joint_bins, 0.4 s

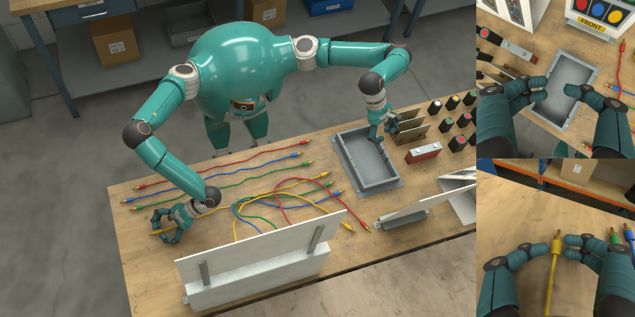R joints 132 71 -123 102 -110 100 34, 531 -457 911, 5 -83 -56, -94 -22 24, 21, tips 0 -19 129, 12 19 131, -12 19 131. L joints 113 85 -50 110 -96 115 -20, 510 345 1093, 35 31 -89, 42 -89 -15, 22, tips 0 20 130, 12 -19 131, -12 -19 131. Torso joints 386. Base. Camera 1146 -378 2390, -47 16 -87, 31 95 0

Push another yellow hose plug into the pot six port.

128 128 128 127 128 128 127 29 128 133 128 128 124 128 128 124 128 128 128 128 128 128 128 128 45 128 128 128 128 128 128 128 128 128 128 128 128 128
